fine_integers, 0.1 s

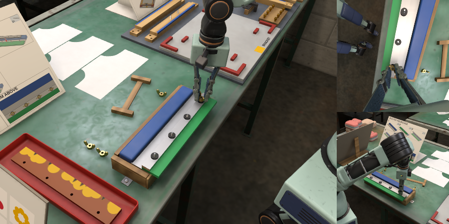R 452 16 912, -1 1 -100, 73 69 0, 14. Base. Camera 11 571 1520, 51 -49 -70, -65 -75 5
45168,1584,91208,-12387,-28784,-79,1397,0,0,0

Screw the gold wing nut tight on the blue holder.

45155,1696,91208,-19203,-24791,40,56,-2,12,1
